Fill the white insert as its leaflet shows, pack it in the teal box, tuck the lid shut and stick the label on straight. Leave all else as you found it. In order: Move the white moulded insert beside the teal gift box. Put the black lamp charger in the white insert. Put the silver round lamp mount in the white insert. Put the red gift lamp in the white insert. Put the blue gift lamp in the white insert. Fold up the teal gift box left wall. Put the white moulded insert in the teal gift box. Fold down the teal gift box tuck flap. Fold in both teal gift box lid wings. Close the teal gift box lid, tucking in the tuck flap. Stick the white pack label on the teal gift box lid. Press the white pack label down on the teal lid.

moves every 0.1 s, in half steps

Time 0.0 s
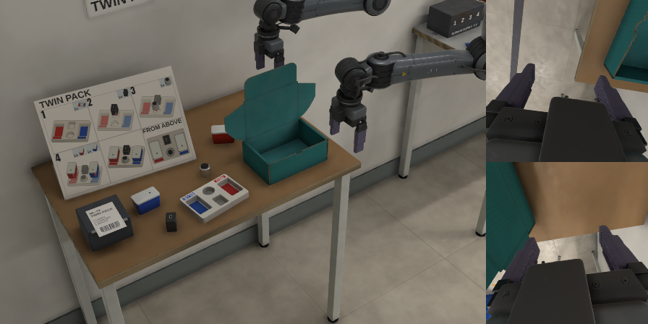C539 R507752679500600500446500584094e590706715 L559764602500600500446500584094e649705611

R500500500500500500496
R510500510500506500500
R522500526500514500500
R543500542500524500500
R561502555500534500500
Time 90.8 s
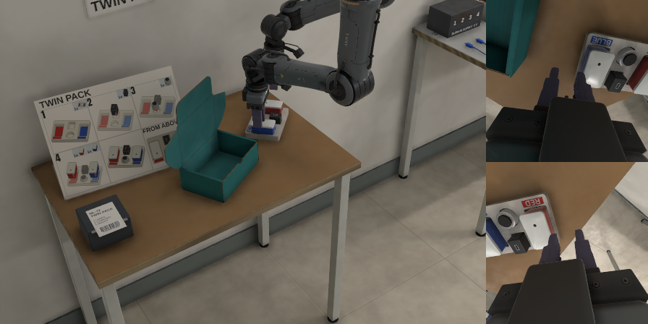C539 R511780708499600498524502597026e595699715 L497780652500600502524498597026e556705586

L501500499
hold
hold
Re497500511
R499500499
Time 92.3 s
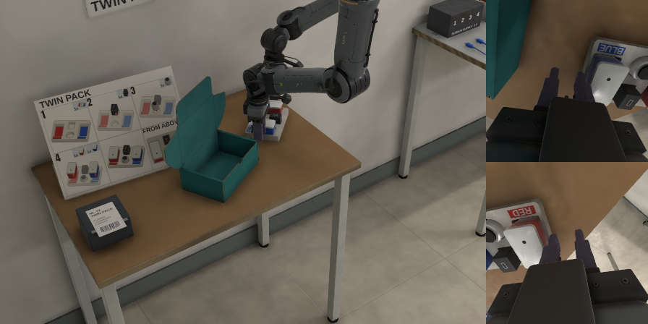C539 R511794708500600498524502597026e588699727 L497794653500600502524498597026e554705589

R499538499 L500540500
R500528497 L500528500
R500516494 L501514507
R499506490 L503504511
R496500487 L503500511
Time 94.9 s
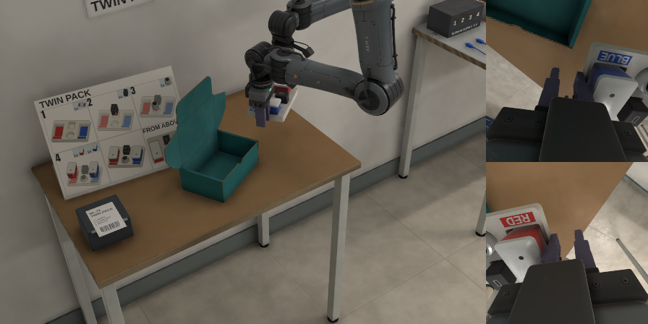C539 R518762676500600500532500595024e595698718 L500761626500600501532499595025e573703572

R482470420496506501500e461518471 L480472439503506500500
R475478419496506501500 L472480439501506499500
R469486422496506501500 L463488441501508499500
R462494423497506503500 L459496443501508499500
R458502427497506503500 L454506447500506500500
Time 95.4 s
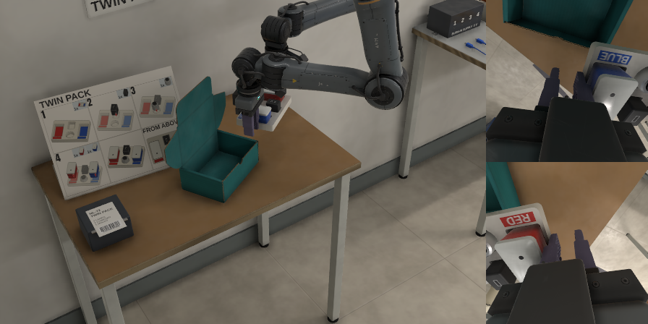C539 R512758657500600500538500593024e582703711 L491757607500600501538499593025e577703578

R452510433496506501500 L450514451500506500500
R449518438496506501500 L446520458501506499500
R446524444497506503500 L441526465501506499500
R442528451497506503500 L440530469503506500500
R440530455496504501500 L440534475503506500500
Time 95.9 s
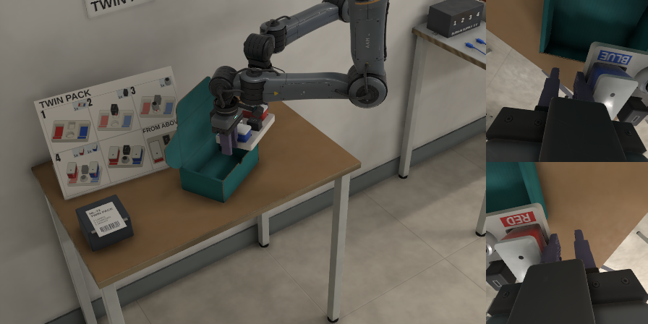C539 R498764643501600501543499590024e564705703 L475764594500600501542499591025e565705583

R441534462496504501500 L440540480501506499500
R441536468496506504500 L439540486500506500500
R450530473 L452534493
R462522481496502501500 L468526498501504499500
R479510484 L484514501
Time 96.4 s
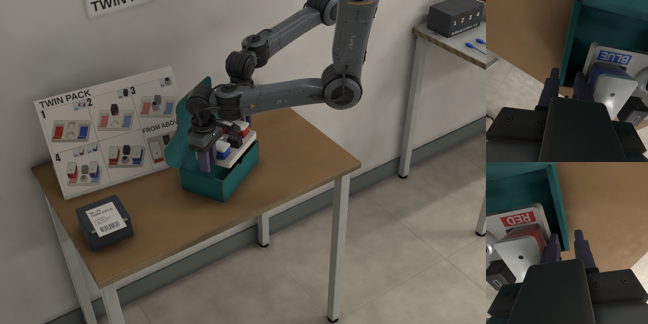C539 R486774637501600500546500589024e551704697 L461773589501600501546499589025e550705582

hold
R496496493497500503500
R496496493
hold
R493496493 L501502507
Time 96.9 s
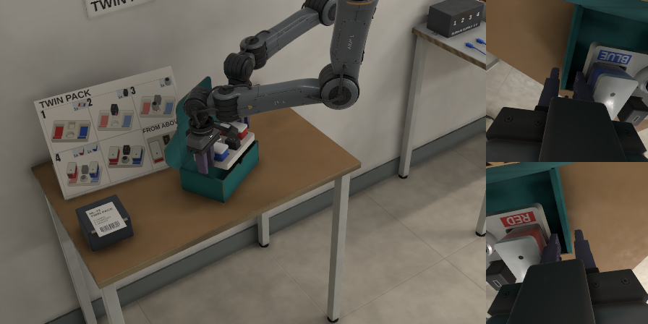C539 R485775636500600500546500589024e550704696 L460774589500600501546499589025e549705582

R484504498 L491510514
R473514504 L480518519
R470522504 L478526518
R477528500 L486532514
R487534495 L494538511
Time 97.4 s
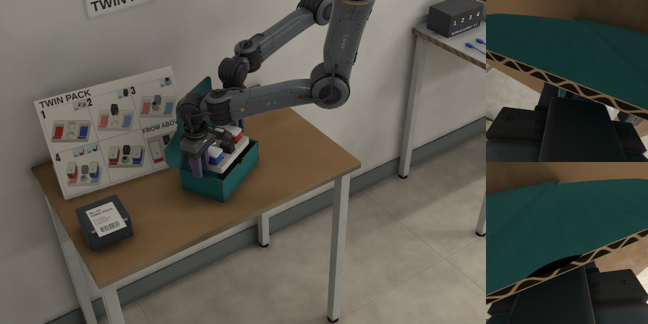C539 R480781639501600500546500589025e546703696 L455780591500600501546499589025e543704582

R492536494 L498540510
R492538494 L500544508
R495542491 L501546507
R495542491 L503546506
R495538491e477494494 L503542506
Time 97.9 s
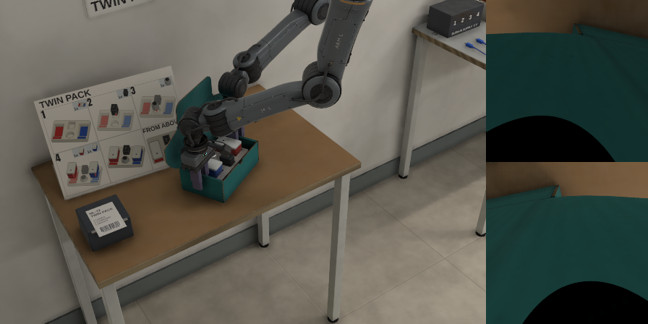C539 R480793639501600500546500589025e541701694 L454792592500600501546499589025e537703582

R495528491e480494494 L504534507
R495520491 L504524507
R496516490 L503520506
R496512490 L503518506
R497506494 L501510504
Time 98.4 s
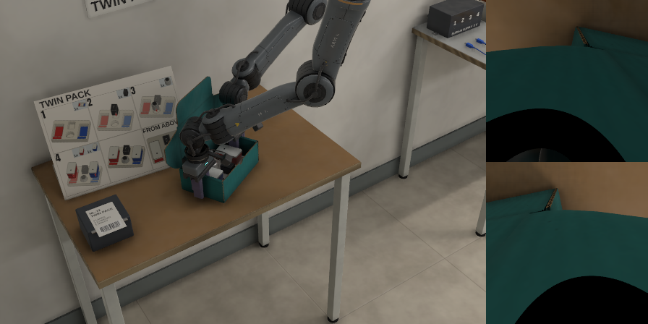C539 R480800639500600500546500589024e537700692 L454799592500600501546499589025e534702582

R497502497 L500504500
R500500500 L499500499
R503500503 L499500496
L499500496
hold
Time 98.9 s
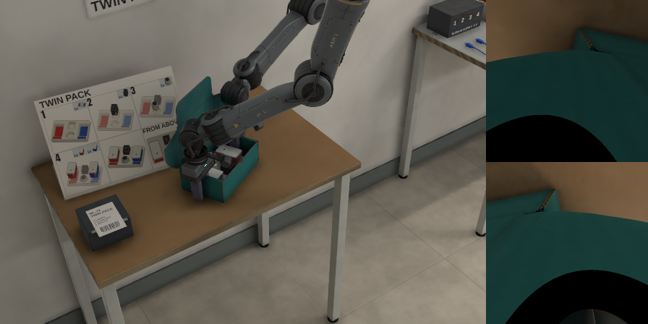C539 R480800640500600499546501589026e538701693 L454800591501600501547498588026e533702582

hold
R499482501 L499478499
R499464501 L499456499
R500452500 L500442500
R500444500500502500500 L500436500
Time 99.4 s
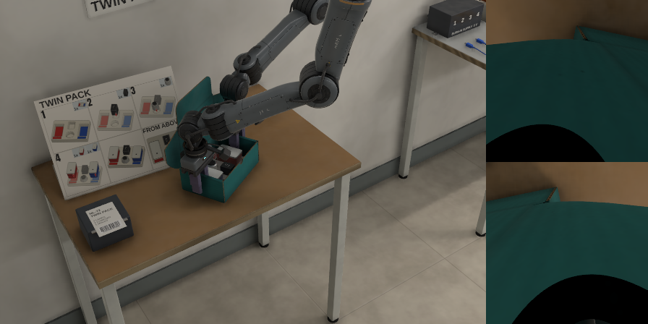C539 R480793640500600499546502589026e541702696 L454791591501600501547498588026e537703582

R500440500 L500434500
R500442500 L500432500500500500474
R500442500 L500432500501498501500
R500442500 L500432500503492506500
R500440500 L496422498507478516500
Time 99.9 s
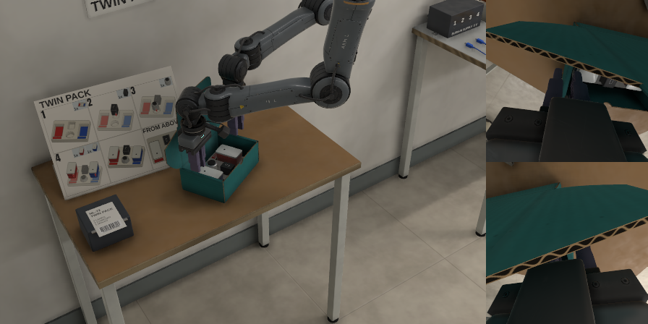C539 R480776640499600498547502588026e548704697 L454772591498600502544499590009e544705583

R500442500 L493412496509464527500
R500452500 L492404494509454536500
R501466499 L492400491508454537500
R499482499 L495402491504468527500
R499494499 L495410491501482513500
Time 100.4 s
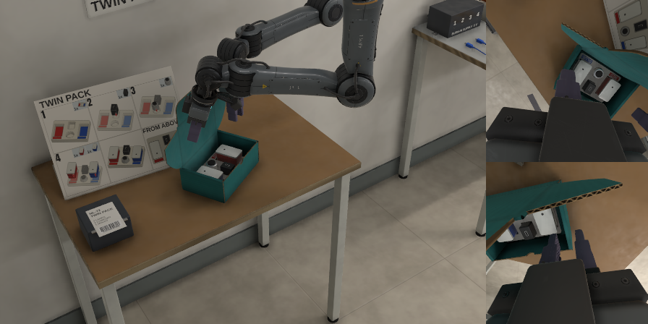C539 R480765640500600498547502588026e551704695 L452746589469595503510500600000e559706584

L497430494
L500452497
L501476499
L499494499
hold
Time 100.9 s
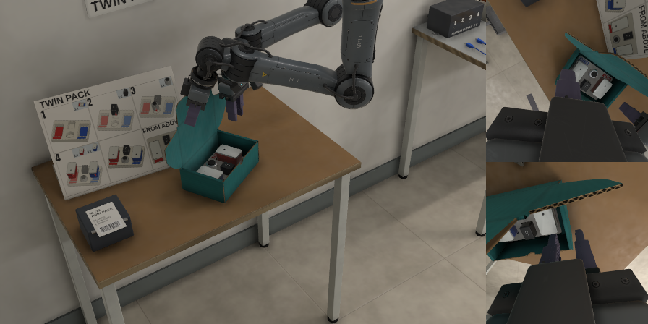C539 R480765640500600498547502588026e551704695 L452734588467594502507500600000e558706583

hold
L500498500
R500490500e497490500 L500490500e501490499
R500474500e497472500 L500474500e501474499
R497458500e499460499 L499460501e500462500
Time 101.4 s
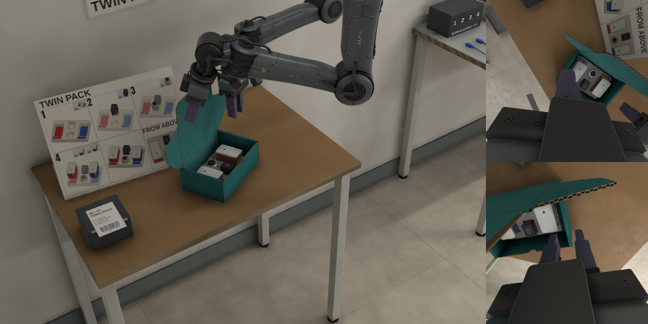C539 R480761640499600498547502588026e551701695 L452730588467594502507500600000e558703583

R500452500e501458499 L500452500e500458500
R500450500e503458497 L500450500e500458500
R500456500e501458499 L500456500e500458500
R500468500e497458503 L500468500e503458500
R501486501e496472504 L500486500e506472500
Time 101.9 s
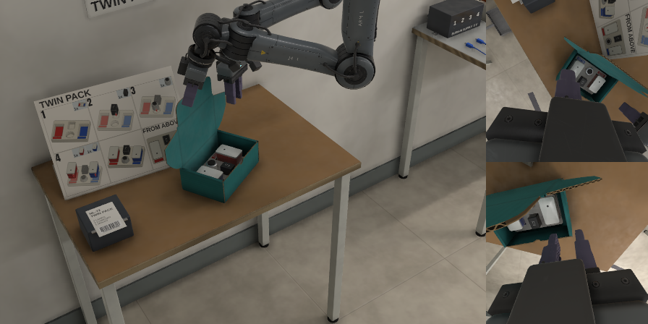C539 R480749639499600498547502588026e551689695 L452719588467594502507500600000e557691583

Re499492501
R500500500
hold
hold
hold
B499501494
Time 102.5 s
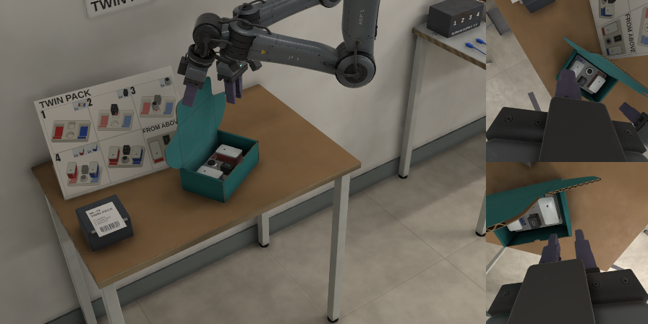C539 R480749640500600498547502588026e550688695 L452719588467594502507500600000e558690583

B495504480
B491508464
B488512451
B486515441
B485516435
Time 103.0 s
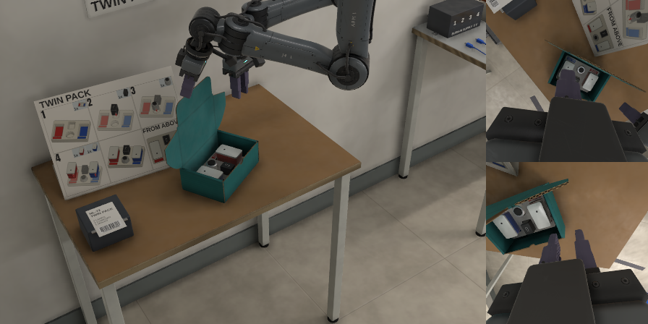C539 R485749648499600498559502580026e563688692 L450719601468594507522500598000e553690580

B485516433
B485516435
B486514441
B489511451
B492508465
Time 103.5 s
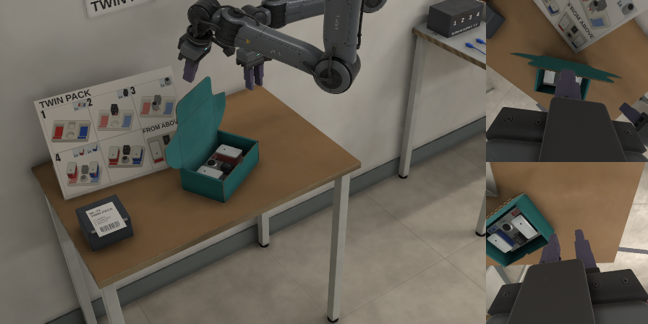C539 R495749658499600499577502564026e582688683 L450719621470594514544500590000e546690577

B496505481
hold
hold
hold
hold
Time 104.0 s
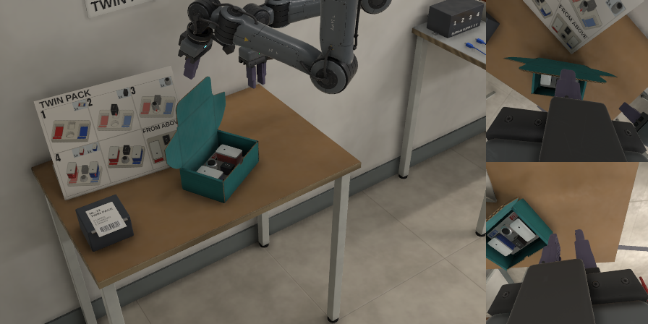C539 R497749660499600499579502562026e584688682 L450719624471594516547500588000e545690577

hold
hold
L503520497
L506540497500500503500
L506542497
L504532496501500501500
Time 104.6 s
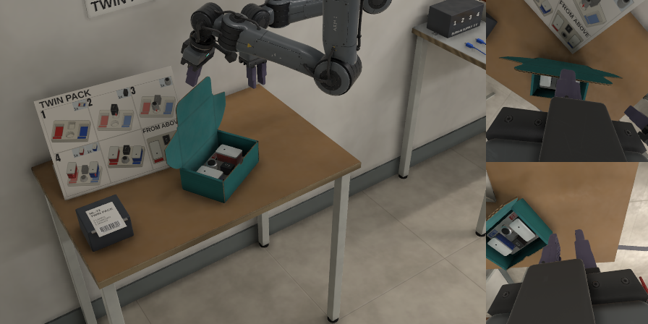C539 R497749660499600499579502562026e584688682 L451725624470594515547501588000e547690574

L503524500
L506522497
L513514493
L524516485
L533522482
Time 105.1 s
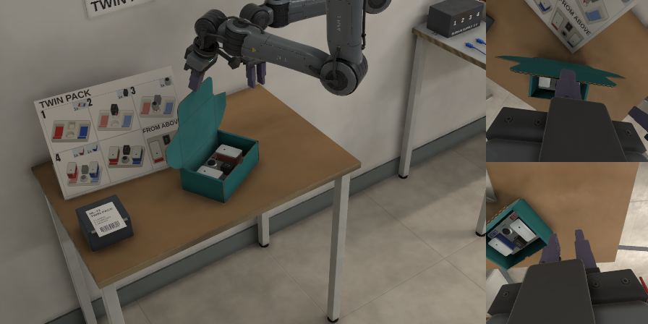C539 R496749660499600499579502562026e584688682 L453728623468593517547500588000e551690573

L539528480
L543536475
L543544475
L536550480
L529550484
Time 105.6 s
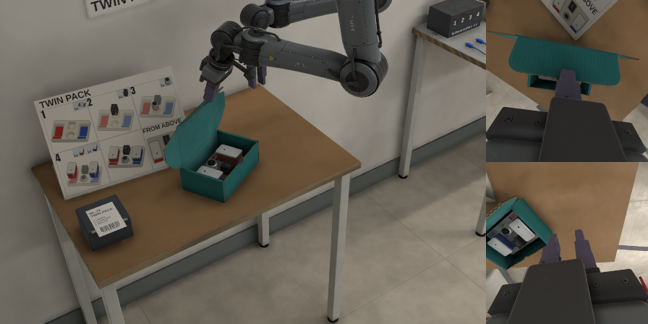C539 R497749660499600499579502562026e584688682 L464736617469594516547500588000e562688568

L521552488
L514554492
L504554496
L499554499
L491546503
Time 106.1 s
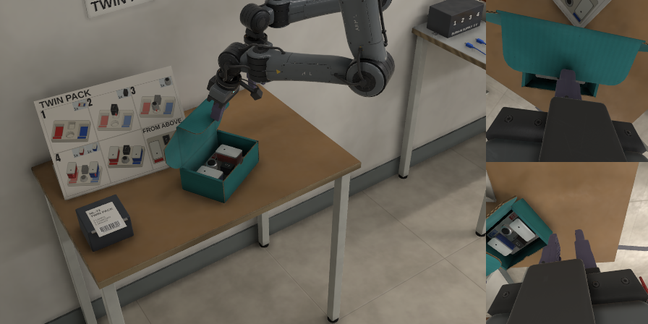C539 R497749660499600499579502562026e584688682 L467750615469594516547500588000e564687567

L489538505
L491522503
hold
hold
hold
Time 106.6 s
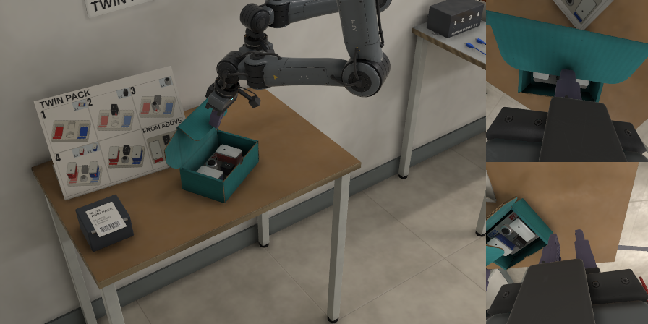C539 R497749660499600499579502562026e584688682 L465755616469594516547500588000e562688568

R504504521500490500540 L506482497
R510506545500478500540 L510460496
R513512571500466500540 L507448496
R507516585500454500540 L500442500
R490520587496442501540 L496438504
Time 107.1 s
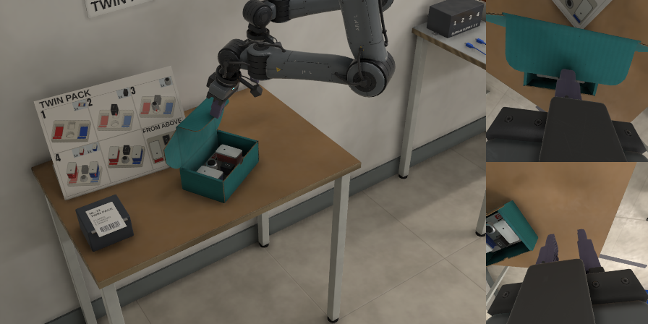C539 R499752674499600499560502580040e586689685 L467744615469594516547500588000e565687567

R470522573490434504540 L491438505500500500540
R443522544484438507540 L486442505500500500540
R421522513480448508500 L476452504500500500540
R411516485480470505500 L449482507500500500540
R414512471483490502500 L423514510500500500540
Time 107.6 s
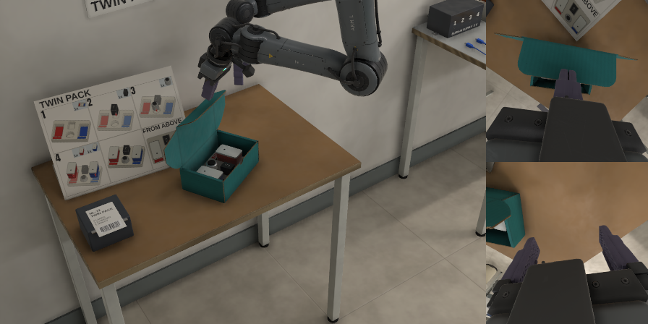C539 R482758683498598482514518597094e566683691 L460732617469594516547500588007e559688571

R431508472489498503500 L411528505500500500540
R457506481494500503500 L408532497500500500540
R482504490 L411536485500504497540
R494502497499502501500 L414538474500508492540
L422540462500514483529
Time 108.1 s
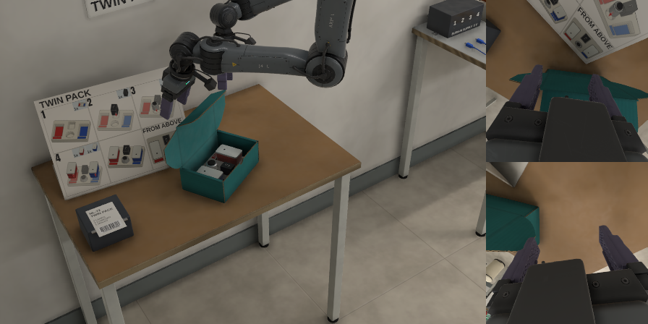C539 R471759679497597476513524596094e554676692 L435741614473595517550498587079e538689585

L432540452500520477500
L443540441501524475500
L453538428498524474500
L463536419498522477500
L474534412498520477500
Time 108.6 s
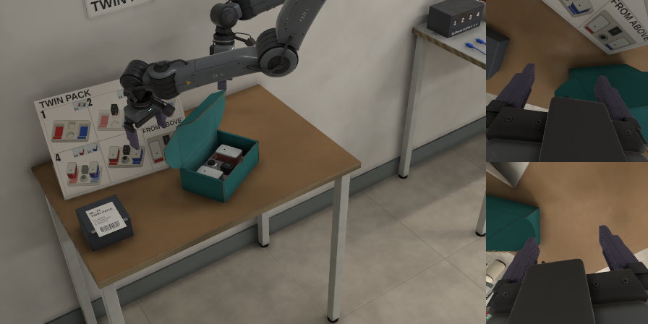C539 R471759679496597476513524596094e555676692 L420752597500598520565485574094e508682585

L483532411496518479500
L488526415495516483500
L494520433496512487500
L498514458497508491500
L500508480499504496500
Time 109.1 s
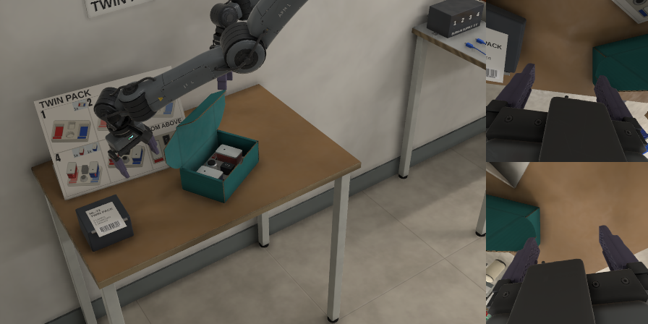C539 R471759678496597476513524596094e555676692 L417759577517597516572476565094e490671572

L500502494
hold
hold
Re494496506
hold
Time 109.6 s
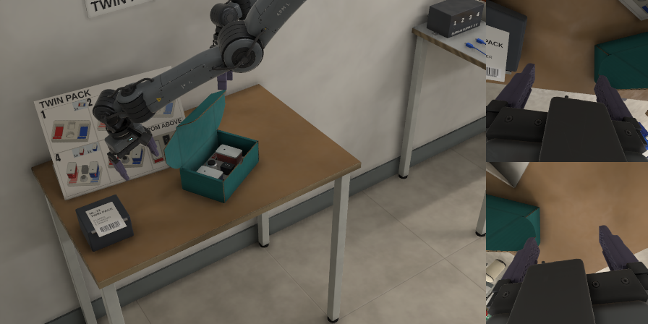C539 R471759678496597476513524596094e554676692 L417759576518597516572476565094e489670572

Re490492515
R502500496 L503500500
R497500489e489492505 L511500509
R496500476500498500500e489494497 L521500513
R500498477 L521500513500498500500
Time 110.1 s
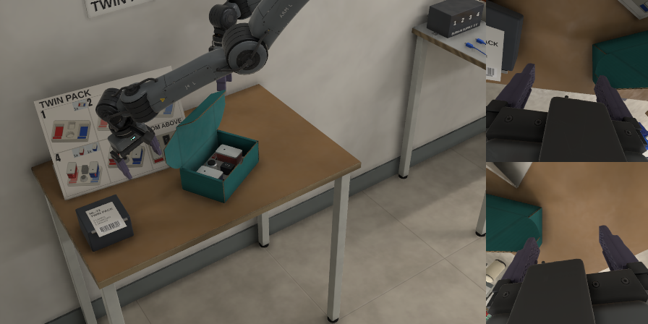C539 R470759676496597476513524596094e552674694 L419759578518597516572476565094e493673573

R506500480 L518500507
R510502485 L517502500
R512500486 L517502498
R514500483 L523502498
R517500481 L527502496
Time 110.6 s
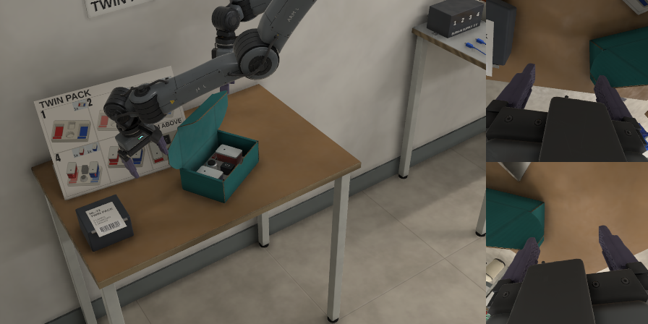C539 R474759672497597477512524596093e555677692 L424759577517597516572477566093e499677574

R520500475 L534502498
R522502468 L540502501
R521500458 L544502505
R517500454 L546502511
R511502451 L548502518
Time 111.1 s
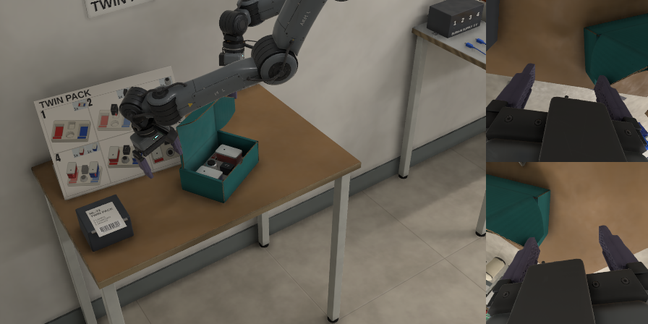C539 R480759664497597476512524596093e562681688 L435759577517597516572476566094e510683578

R504500449 L546502525
R498500452 L536502529
R495500466e489494494 L524500525
R497498497e488494511 L501500504
R502498528 L480500485
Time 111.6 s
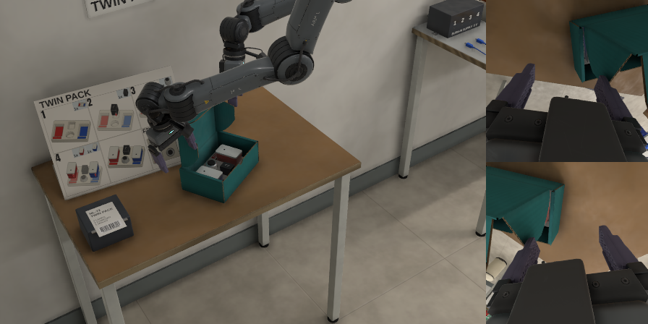C539 R480759655497597477513523596094e561680686 L442759582518597516572476566094e518686582

R496500540497506500500 L465500478500496500500
R489500538499514499500 L461500485500486500500
R478500524500530500500 L467500506500468500500
R470500504500546500500 L480500525500456500500
R475502488500544500500 L499502531500458500500
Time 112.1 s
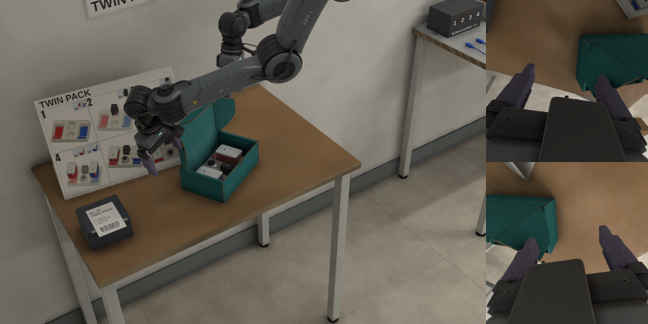C539 R476759662492597477534524591094e562681688 L434759582514597520556476580094e512684581

R481500477501532501500 L508500528500468500500
R489500474501518501500 L512500524500480500500
R491500476500508500500 L514500520500490500500
R492500480500504500500 L514500520501496501500
R495500483e493496501 L512502516
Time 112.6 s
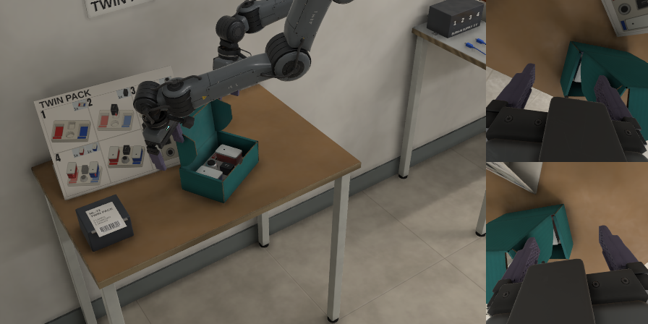C539 R472759656488597479549524584093e561681684 L437759588510597522541476588093e518685586

R509504483500502500500e503502503 L520506503500498500500
R520510481 L528512492
R534516475 L540518487
R540520473 L544522485
R542524471 L547526485
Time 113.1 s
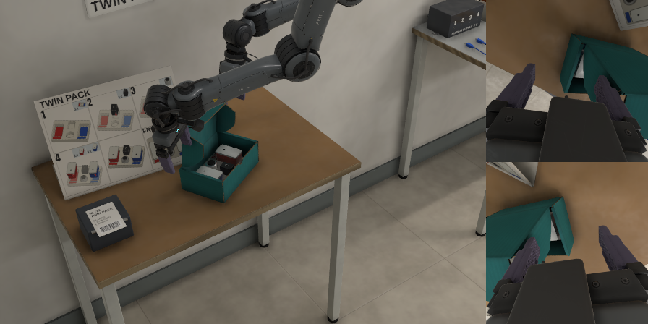C539 R478761652487597479550525583093e567683684 L443761585509597523539476589093e524687587

R540530473 L546530484
R539534474 L544534485
R534538475 L540538487
R532542478 L534542489
R526542481 L530544491
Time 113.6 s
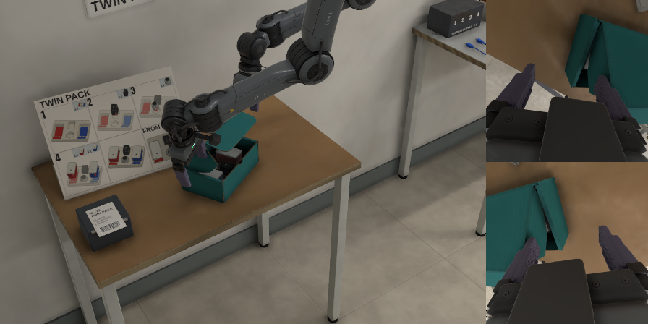C539 R488770647487597479550525583093e574686684 L453769580510597522539476589093e531689585

R519540485 L523540495
R513534488 L518534499
R506520492 L511520503
hold
L503502506
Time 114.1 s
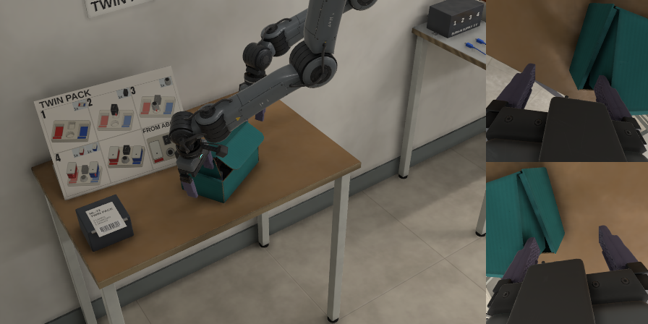C539 R491776645487597479550524583093e574686684 L457776578510597522540476589093e533689583

hold
R501502499 L501502504
R507502507 L496502493
R511502517 L490502481
R514500523 L486498474
R514494526 L485488473
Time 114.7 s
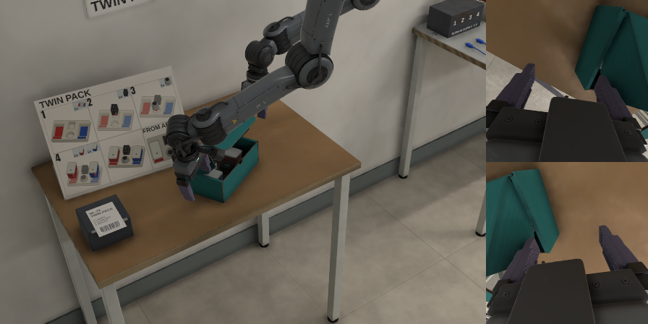C539 R493776649488597479550524583094e577687686 L454776574510597522540476588094e530689581

R515482527 L482472470
R515472530 L477454470499496501475
R514470526 L466440488496486501500
R511474520e520504512 L462432512493476501500
R507486513 L460426536491466503500
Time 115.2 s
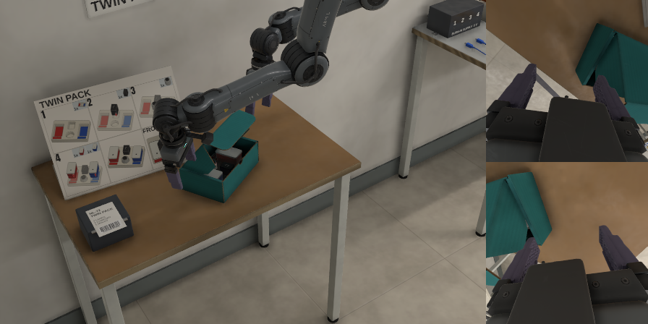C539 R497769656488597479550524583094e584688689 L446760571506598519527480594083e527688583

L464424552489458503500
L475428566487452501500
L487436576486448500500
L505450584487446498500
L521460585487444498500
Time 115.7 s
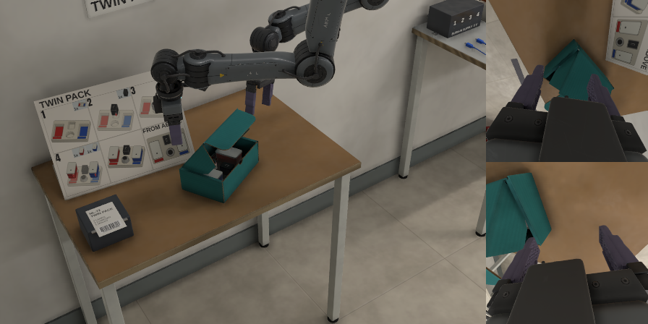C539 R497769656488597479550524583094e584688689 L442742592499600507479492598069e533689584

L538472588486442497500
L553486585486442494500
L571502574486438491500
L581514558487436490500
L587524536489438488500
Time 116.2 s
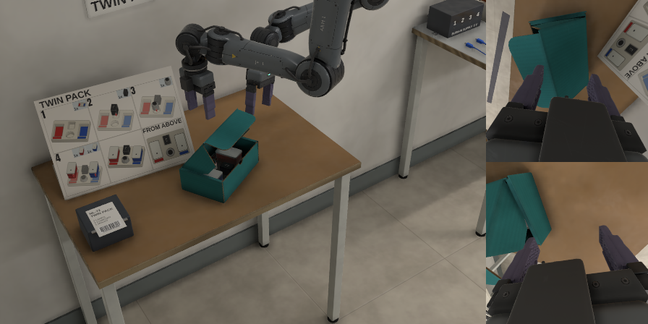C539 R497769656488597479550524583094e584688689 L461742612505600494428508569069e536690573

L585530516490444487500
L566528500495458489500
L544520494497474494500
L521508496499488499500
L504502499499496499500
